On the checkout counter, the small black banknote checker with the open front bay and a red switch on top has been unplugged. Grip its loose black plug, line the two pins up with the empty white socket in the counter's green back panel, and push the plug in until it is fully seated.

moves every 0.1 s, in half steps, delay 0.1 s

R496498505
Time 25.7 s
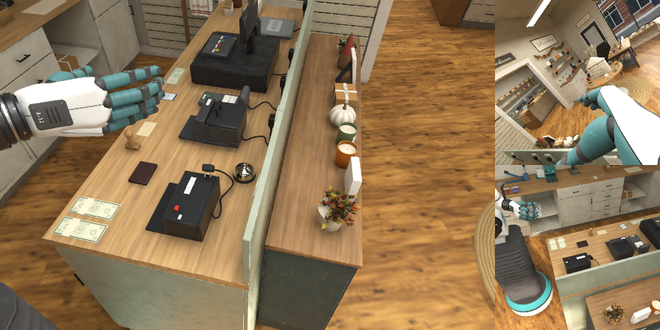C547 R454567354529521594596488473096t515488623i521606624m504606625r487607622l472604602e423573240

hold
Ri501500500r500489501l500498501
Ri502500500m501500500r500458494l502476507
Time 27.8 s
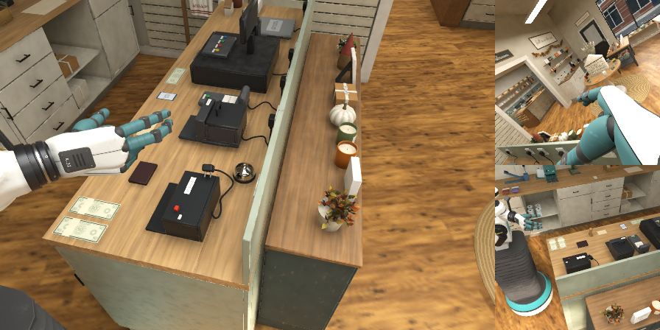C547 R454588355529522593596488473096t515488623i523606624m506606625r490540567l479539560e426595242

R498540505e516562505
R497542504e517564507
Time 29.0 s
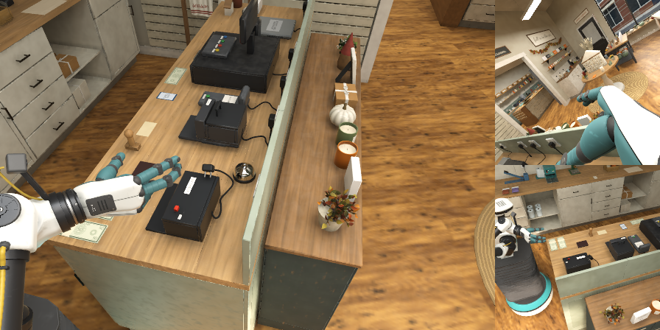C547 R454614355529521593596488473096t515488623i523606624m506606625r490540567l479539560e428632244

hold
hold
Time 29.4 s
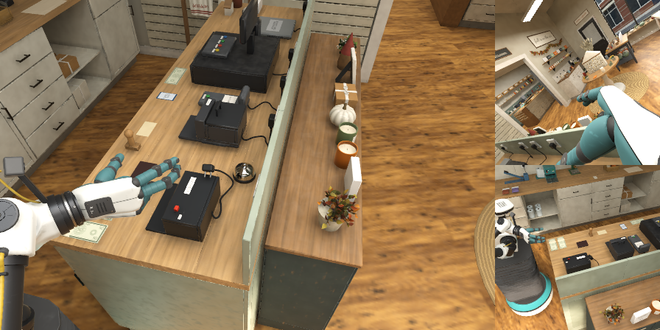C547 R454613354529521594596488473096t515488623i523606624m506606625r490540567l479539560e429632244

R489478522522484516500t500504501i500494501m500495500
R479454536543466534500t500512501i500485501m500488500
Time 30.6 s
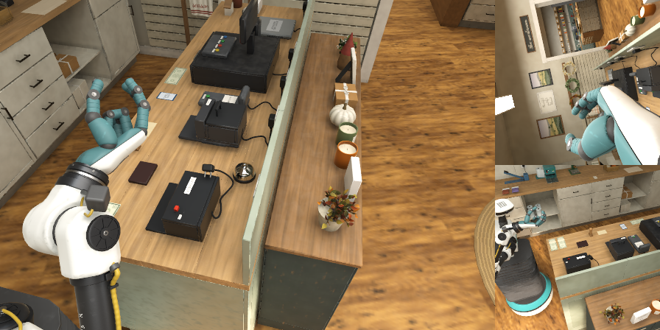C547 R449573358477430568566541563027t516530622i523572625m506573624r490540564l478539558e452652257

R544424459558458542500
R555428455558458542500r500500501
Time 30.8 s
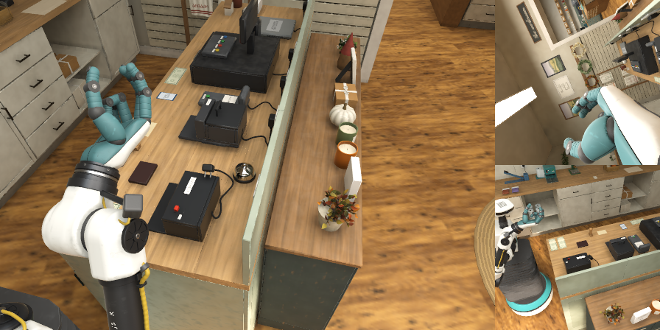C547 R454563351482412545545533583049t515516624i523579625m506580625r490540566l478539559e458659266

R569438450559460539500
R579446449561464538500e533552584
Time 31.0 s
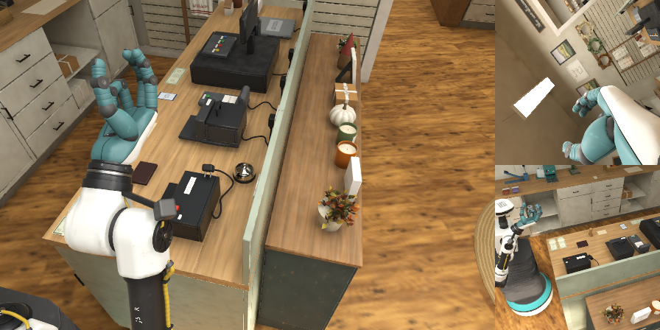C547 R461557345490403524528520594051t515514624i523580625m506580625r490540566l478539559e461664273

R592458451561468538500e524542575
R600470454563472537500e516530560
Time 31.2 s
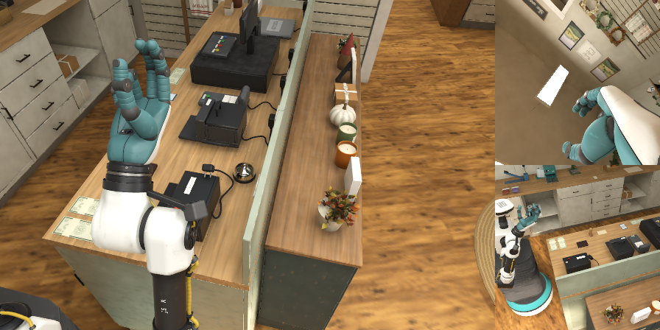C547 R471553340502400503515503599051t515514624i523580625m506580625r490540566l478539559e464668280

R589486464553478531500e511526551
R578498472543486525500e508526550
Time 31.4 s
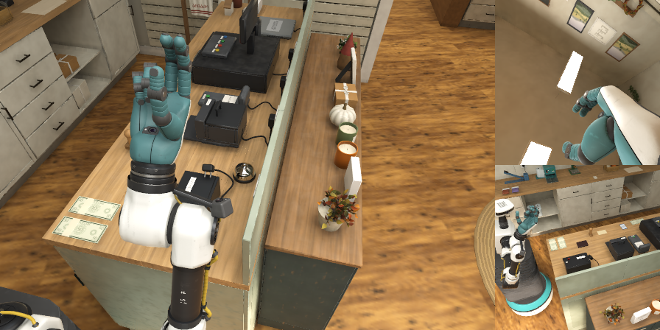C547 R480552336511401488509489599051t515514624i523580625m506580625r490540566l478539559e464670283

R567504478536492521500e509536581
R573512484538492525500
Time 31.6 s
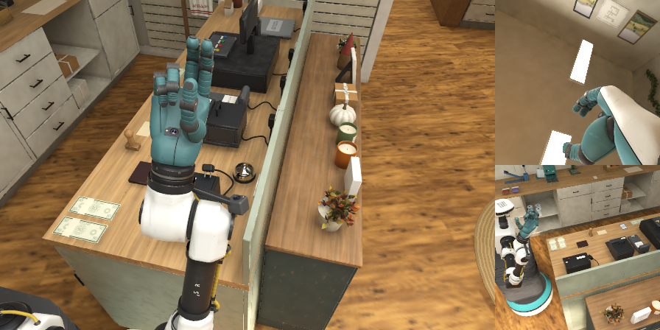C547 R490553332521406473506474596051t515514624i523580625m506580625r490540566l478539559e466674292

R582522493542488532500e501530588
R594534498547484536500e496520574
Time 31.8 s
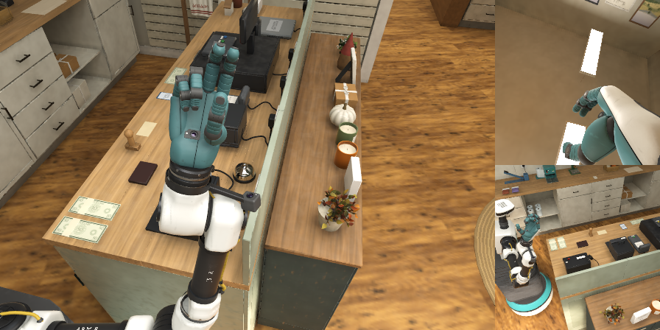C547 R499556331532413462505461592051t515514624i523580625m506580625r490540566l478539559e466677301

R597546503548482540500e492518574
R592560512550480539500
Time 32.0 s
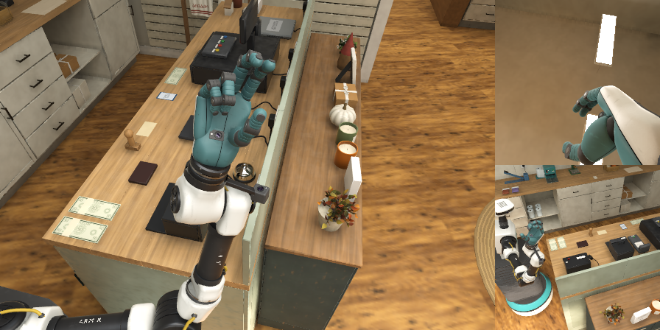C547 R507559331542422453505451587051t515514624i523580625m506580625r490540566l478539559e466678305

R591570526549478542500
R582576536547478541500
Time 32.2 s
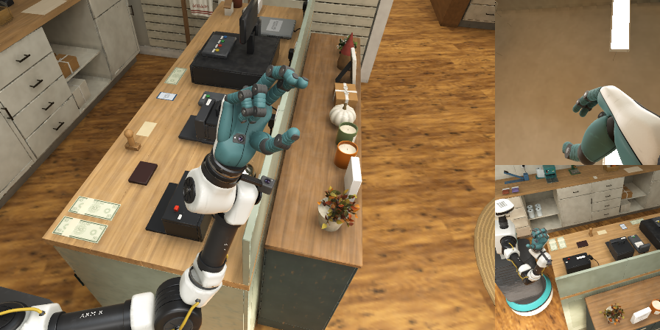C547 R520568333559442444508435575051t515514624i523580625m506580625r490540566l478539559e464681317

R574582545544478540500
R562584553543478538500
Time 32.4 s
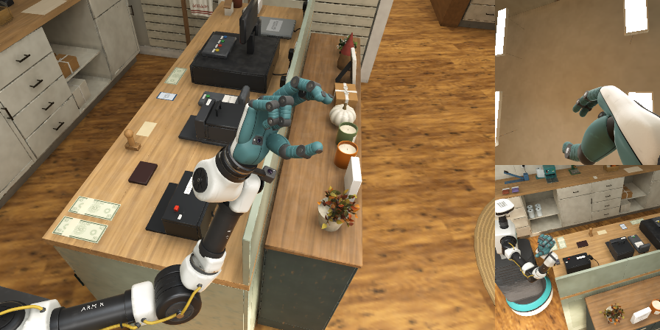C547 R528578337570460441512425566051t515514624i523580625m506580625r490540566l478539559e461682324

R553586562541480539500
R544588570539480540500
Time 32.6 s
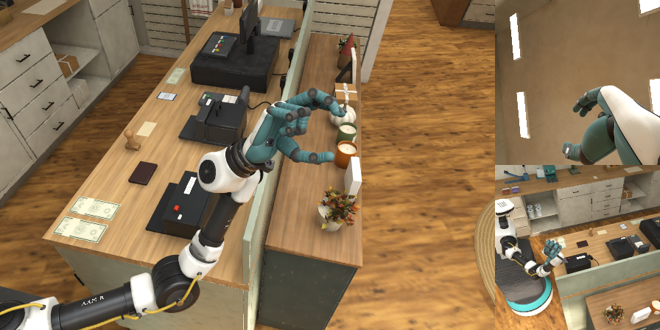C547 R533585342577474442516420558051t515514624i523580625m506580625r490540566l478539559e460682327

R532588573536482538500
R523590578536482538500
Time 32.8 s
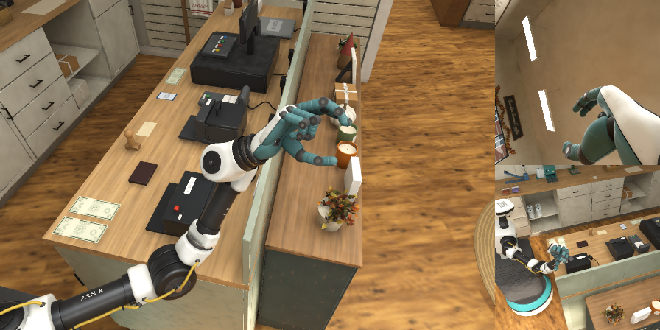C547 R539597352584496446526415546051t515514624i523580625m506580625r490540566l478539559e456682337

R514588581535484536500
R504586584533484537500
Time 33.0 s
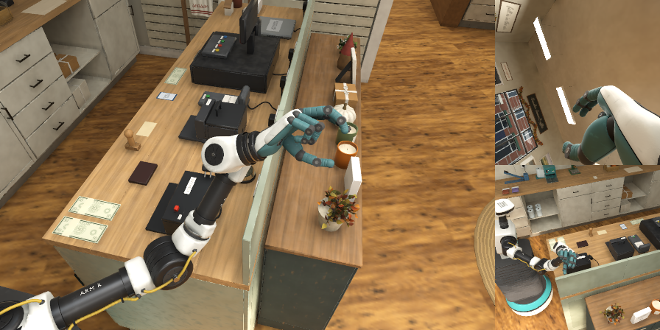C547 R541605358586509450532414540051t515514624i523580625m506580625r490540566l478539559e454683340

R494584587530486536500
R485580587528488535500
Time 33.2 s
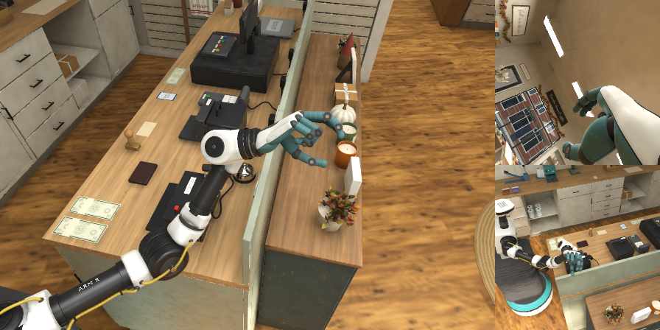C547 R541615367586525457541415533051t515514624i523580625m506580625r490540566l478539559e451682345

R475580590528488535500
R469580591526490536500
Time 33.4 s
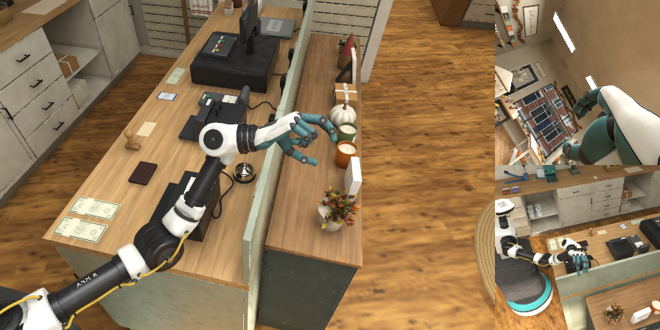C547 R540624376584540463550418526051t515514624i523580625m506580625r490540566l478539559e447682350

R461576589523490535500
R452574589522492533500
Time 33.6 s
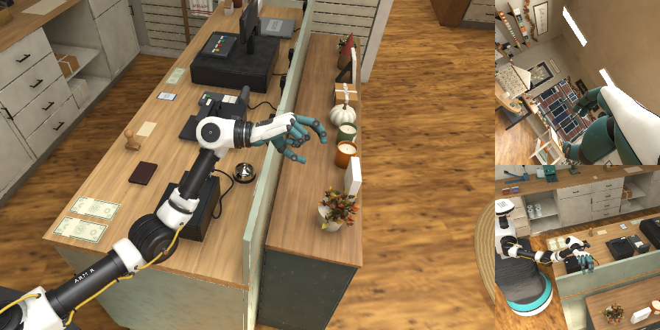C547 R535635388578556472562424520051t515514624i523580625m506580625r490540566l478539559e441681357

R444570586521494534500
R437570586519494535500
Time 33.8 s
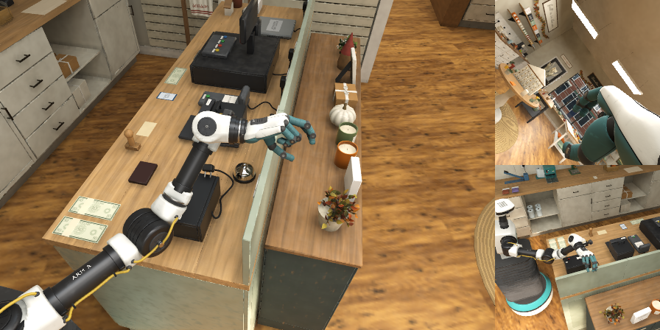C547 R530643398572566478570430517051t515514624i523580625m506580625r490540566l478539559e437680361

R430564582516496535500
R424564579513496534500
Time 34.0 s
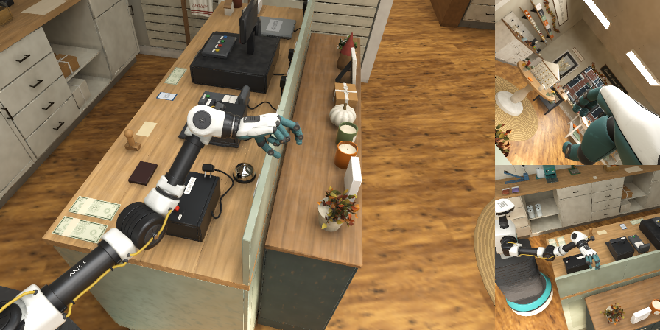C547 R523650406563575483577438514051t515514624i523580625m506580625r490540566l478539559e432679364

R417562578511496533500
R413560571509498534500
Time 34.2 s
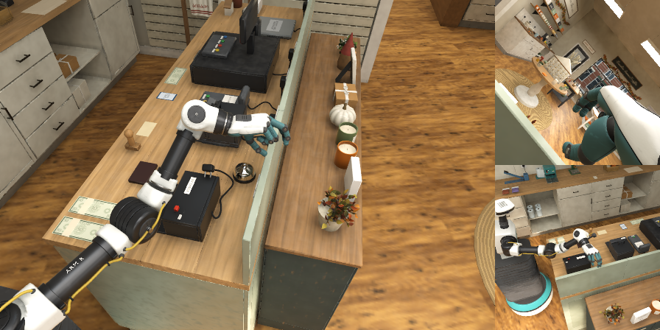C547 R515657414554583487584447513051t515514624i523580625m506580625r490540566l478539559e428678367

R409558567508500532500
R404554562505500531500
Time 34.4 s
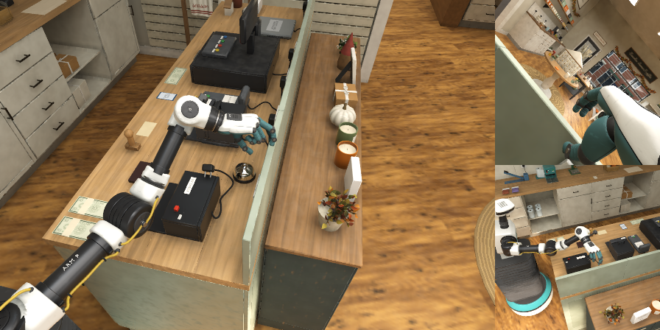C547 R505664421545589489589456512051t515514624i523580625m506580625r490540566l478539559e423676370

R398554559503500530500
R393552554501502531500
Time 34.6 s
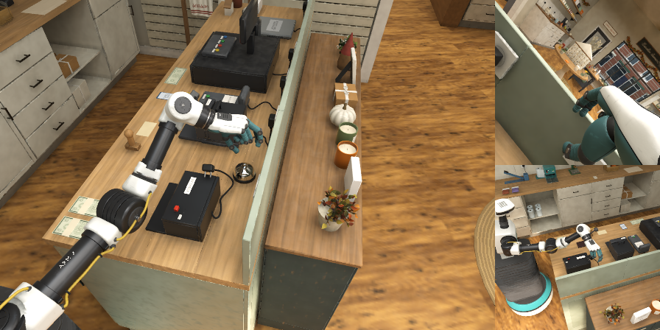C547 R498668426538592490592463512051t515514624i523580625m506580625r490540566l478539559e421676371

R389554547498504530500
R394554538494504528500
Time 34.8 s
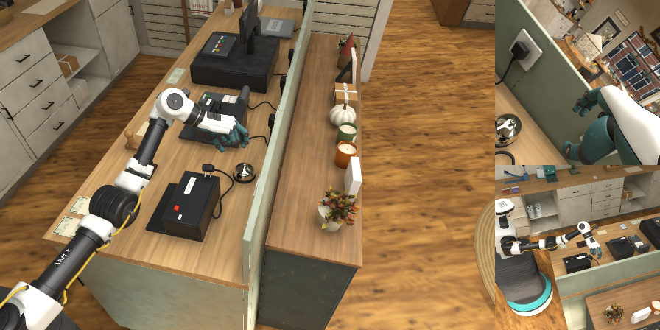C547 R484676433525596489597476510051t515514624i523580625m506580625r490540566l478539559e413674375

R402556529493506524500
R425554517492506520500
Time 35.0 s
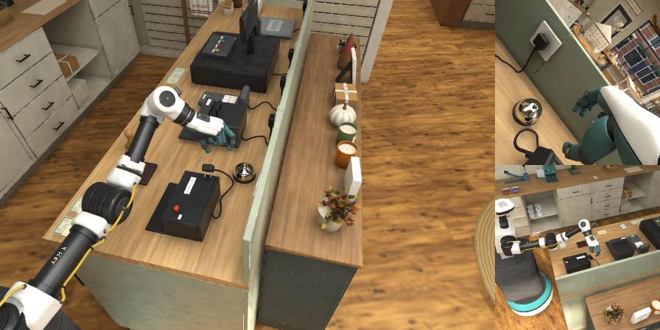C547 R474682436517598486598485509051t515514624i523580625m506580625r490540566l478539559e409674376

R458548502493506513500
R486536494495504507500
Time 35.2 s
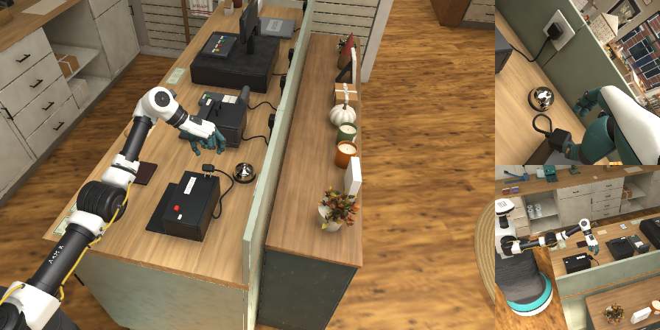C547 R469687437511598483599490507051t515514624i523580625m506580625r490540566l478539559e407675377

R498518492
hold
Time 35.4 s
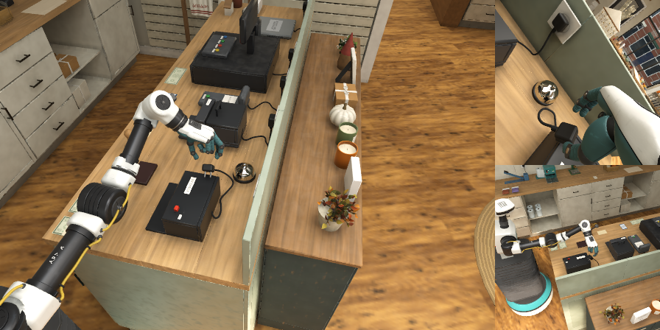C547 R469690437510598482599491507051t515514624i523580625m506580625r490540566l478539559e407676377

hold
hold
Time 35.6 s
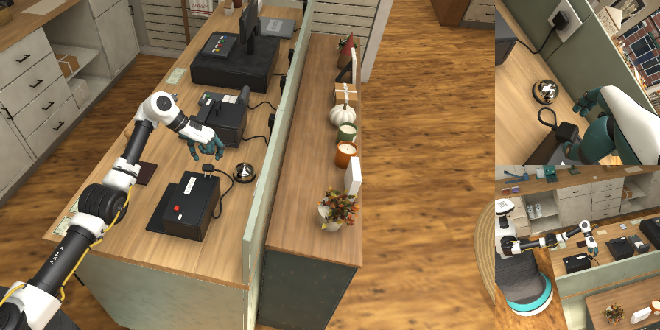C547 R469690436510598482599491507051t515514624i523580625m506580625r490540566l478539559e407677377

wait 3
R495494496
R494492494
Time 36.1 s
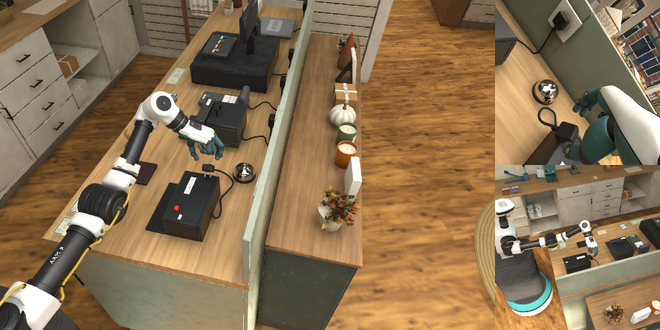C547 R469690436510598482599491507051t515514624i523580625m506580625r490540566l478539559e407677377

hold
hold
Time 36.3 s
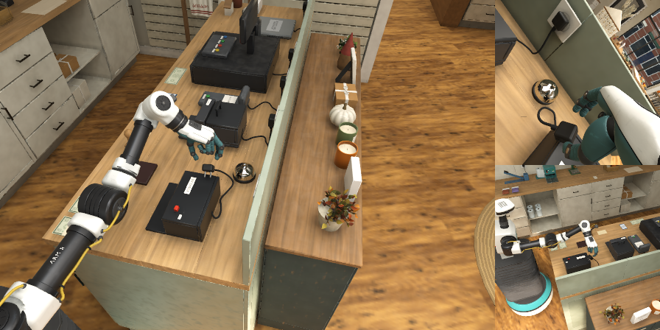C547 R468689436510598482599491507051t515514624i523580625m506580625r490540566l478539559e407677377

hold
R501510493495504503500
R502524487491508505500
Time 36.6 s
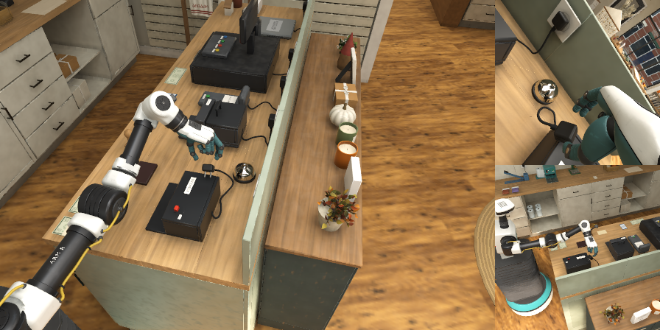C547 R468689436510598482599491507051t515514624i523580625m506580625r490540566l478539559e407676377

R504530486493508504500
R501530488
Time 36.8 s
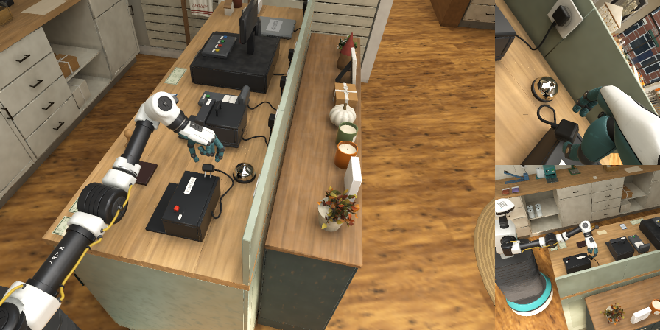C547 R469693435507597478600493504051t515514624i523580625m506580625r490540566l478539559e408676377

R499524489
R498518492
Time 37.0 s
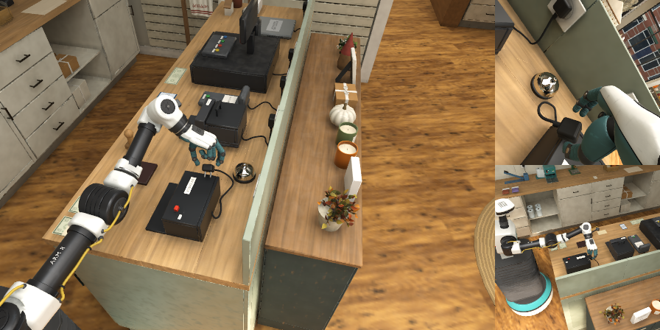C547 R469695434507597478600494503051t515514624i523580625m506580625r490540566l478539559e408677377

R499508494
hold
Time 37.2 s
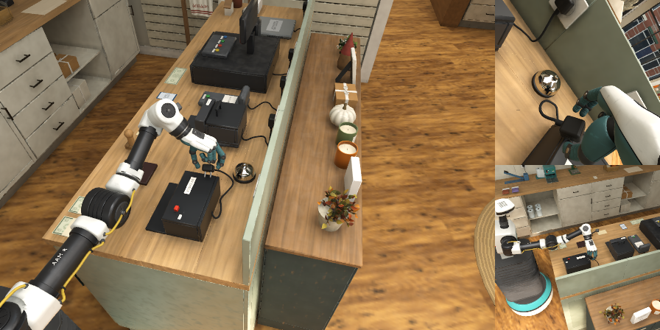C547 R469698434507597478600494503051t515514624i523580625m506580625r490540566l478539559e408681376

hold
hold
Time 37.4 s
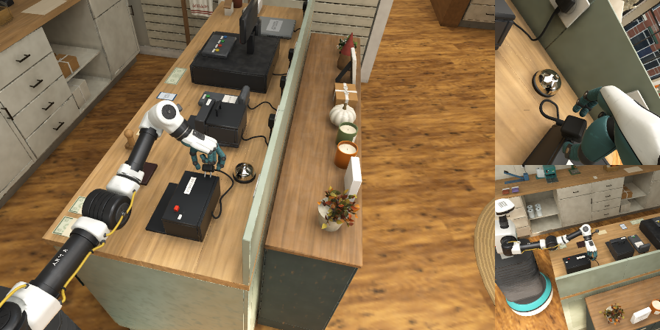C547 R470698433507597478600494503051t515514624i523580625m506580625r490540566l478539559e408682376

Rt500506500i500495500m500495500
hold
Ri500495500m500495500
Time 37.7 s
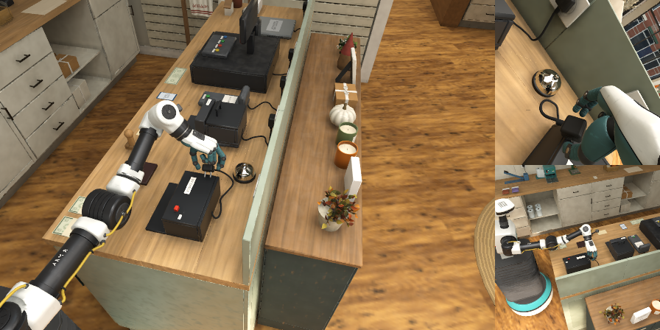C547 R470698433507597478600494503046t515516624i523577625m506578625r490540566l478539559e408682376

Rt500504500i500495500m500495500
Ri500495500m500495500
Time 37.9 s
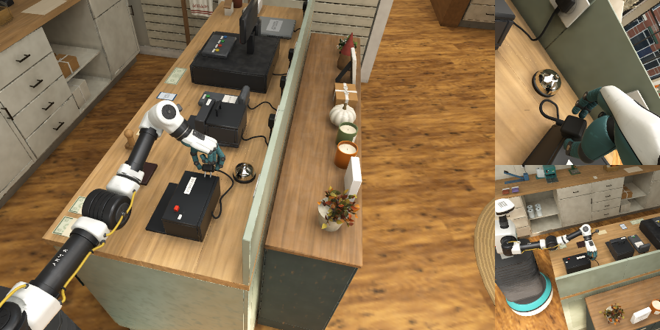C547 R470698433507597478600494503040t515519624i523575625m506575625r490540566l478539559e408682376

Rt500503500i500495500m500495500
Rt500503500i500495500m500495500
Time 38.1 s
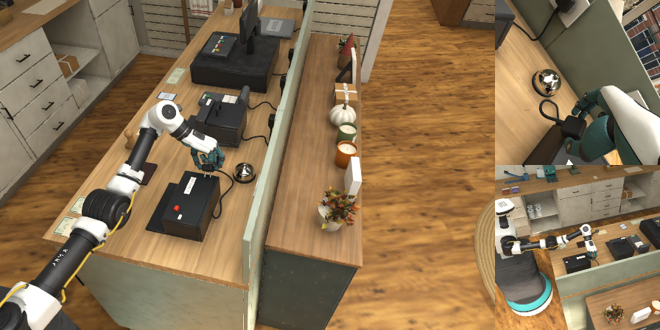C547 R470698433507597478600494503036t515521624i523572625m506571625r490540566l478539559e408682376

Rt500499500i500501500m500495500
Rm500495500
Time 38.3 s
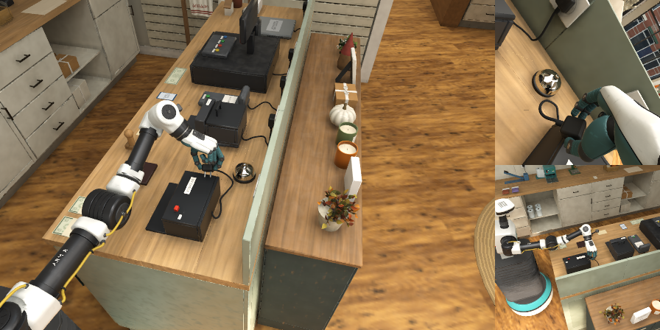C547 R470698433507597478600494503034t515521624i523570626m506569626r490540566l478539559e408682376

Rt502517496i499491498m500493497r500500499l501500499
Rt504536489i498481495m500486494r500500497l501500497
